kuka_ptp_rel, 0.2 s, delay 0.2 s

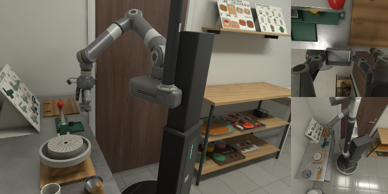R joints 27 60 67 126 118 -64 -45, 441 208 76, 5 2 -100, 89 -46 3, 79, tips 0 -55 176, 30 98 174, 0 48 178, -30 97 175. Torso joints 853. Base. Camera -484 912 529, 55 -77 -32, -80 -60 8

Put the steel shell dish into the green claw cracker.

PTP_REL {A1 -7.73, A2 0.29, A3 -0.51, A4 -0.71, A5 -1.43, A6 0.04, A7 7.68}
GRIP(64.9)
